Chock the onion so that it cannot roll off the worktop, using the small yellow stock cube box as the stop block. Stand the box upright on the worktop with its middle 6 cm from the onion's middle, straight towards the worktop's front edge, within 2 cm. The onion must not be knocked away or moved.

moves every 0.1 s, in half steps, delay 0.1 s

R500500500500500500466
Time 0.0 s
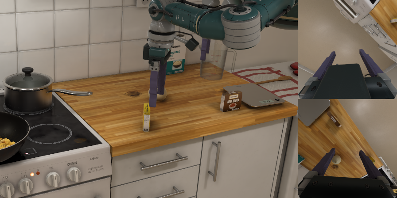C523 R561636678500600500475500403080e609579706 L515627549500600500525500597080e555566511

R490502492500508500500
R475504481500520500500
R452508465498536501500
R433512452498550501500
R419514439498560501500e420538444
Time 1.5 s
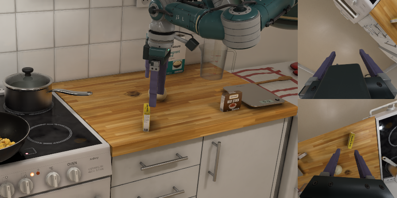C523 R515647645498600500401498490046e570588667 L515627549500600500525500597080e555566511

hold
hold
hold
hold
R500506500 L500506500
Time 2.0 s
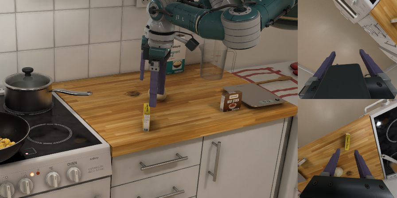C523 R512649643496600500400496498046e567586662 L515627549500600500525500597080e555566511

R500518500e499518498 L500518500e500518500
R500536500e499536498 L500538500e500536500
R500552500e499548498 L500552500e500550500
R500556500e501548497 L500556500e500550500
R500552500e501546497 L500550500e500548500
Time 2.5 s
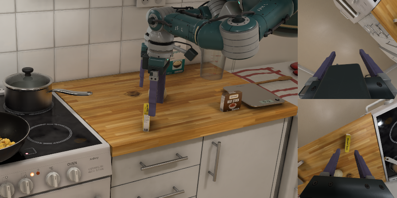C523 R512656643496600500400496498046e567591661 L515635549500600500525500597080e555572511

R500546500e500544500 L500546500e500544500
R500540500e498544501 L500538500e500542500
R500528500e498540504 L500528500e499538498
hold
hold
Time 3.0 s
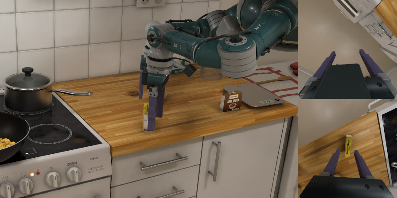C523 R512666643496600500400496498046e567602661 L515644549500600500525500597080e556583511

hold
hold
hold
R500520500
R499540498
R499558498
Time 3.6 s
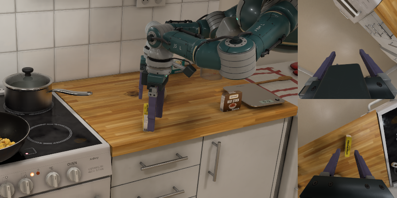C523 R512667643496600500400496498046e567603661 L515644549500600500525500597080e556583511

R499562498500500500494
R497554499
R497540499
R497520499
hold
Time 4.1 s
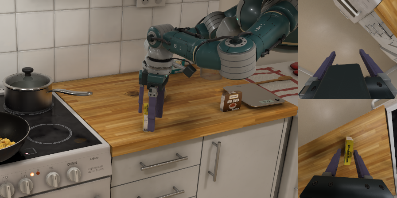C523 R512680643497600500400497498040e565601654 L515644549500600500525500597080e556584511

hold
R500500500500500500476
hold
R500502500
hold
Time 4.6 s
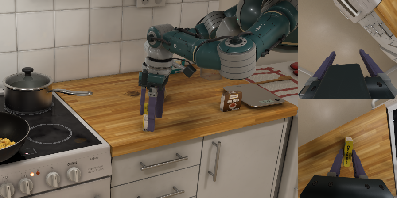C523 R512681643497600500400497498024e565601654 L515644549500600500525500597080e556583511

hold
hold
R501482502500500500490
R503462508500502500500
R509454523499512498500
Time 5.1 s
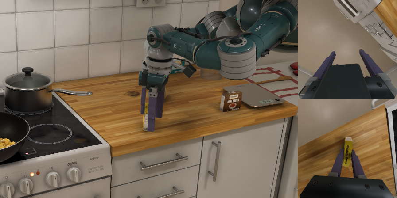C523 R512679643497600500400497498023e565601654 L515644549500600500525500597080e556584511

R516462537499524498500
R524478556499538498500
R529492570499546498500
R533502579499552498500
R535506583499554498500
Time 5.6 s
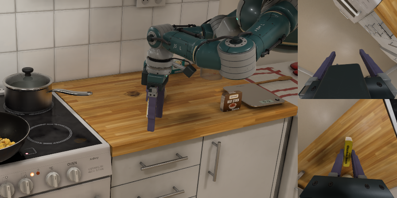C523 R517672655497600500403497524022e571607667 L515644549500600500525500597080e556583511

R535508583499552498500
R535506583499552498500e536510548
R537506584501554497500e535506546
R535506583501552497500
R534506581499552498500
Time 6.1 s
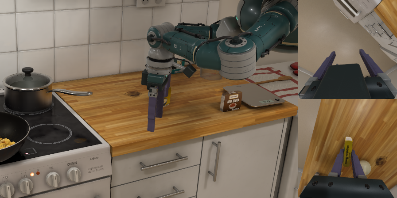C523 R526674675499600500423499564022e581611678 L515644549500600500525500597080e556584511

R531504576499548498500
R526504562500540500500
R518502546502530499500
R510502525502516499500
hold
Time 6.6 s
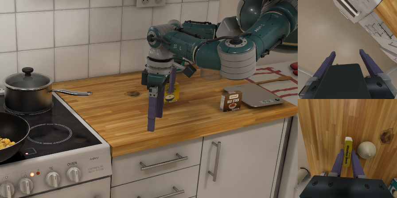C523 R532675690499600500449500586022e587611685 L515644549500600500525500597080e556584511

R501500502
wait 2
R494514512
R488526521
R488530518
R493524507
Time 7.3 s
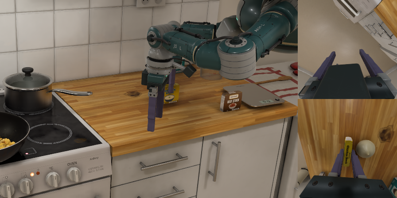C523 R531677692500600500449500586022e586610685 L515644549500600500525500597080e556584511

R498516504
hold
hold
R500502500500498500500
hold
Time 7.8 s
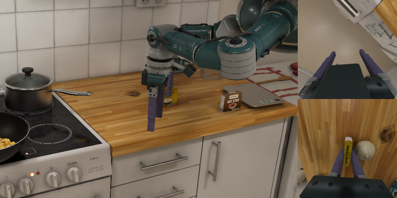C523 R530681694500600500449500586022e584610683 L515644549500600500525500597080e556584511

hold
hold
R500500500
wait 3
R500500500500500500510
R500500500500500500508
hold
hold
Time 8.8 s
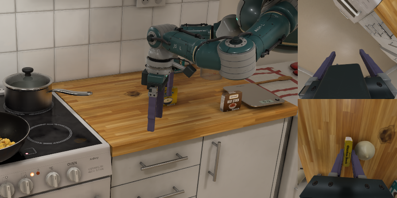C523 R530681694500600500449500586024e584610683 L515644549500600500525500597080e556584511

R500492500
R500476500
R502454496500500500540
R506432488500500500540
R515422475500500500540
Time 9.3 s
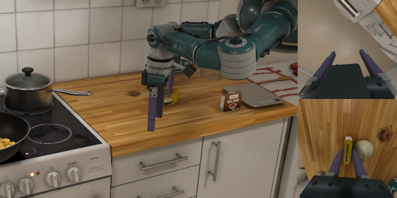C523 R530676694500600500449500586030e585610685 L515644549500600500525500597080e556584511

R528430456500500500540
R533446446499500498540
R532462448499500498540
R521474464499502498533
R512488482
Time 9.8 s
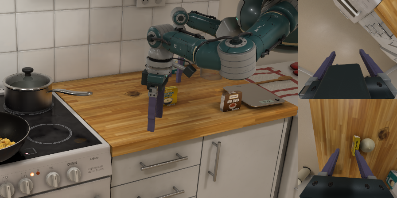C523 R536661684499600500449499586056e591612686 L515644549500600500525500597080e556584511

R503496493499500498500
hold
hold
hold
hold
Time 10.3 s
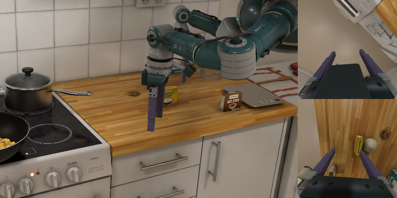C523 R537660682500600500449500586080e591612686 L515644549500600500525500597080e556584511

hold
hold
hold
hold
hold
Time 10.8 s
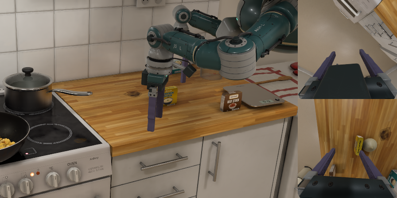C523 R537660682500600500449500586080e591612686 L515644549500600500525500597080e556584511

done
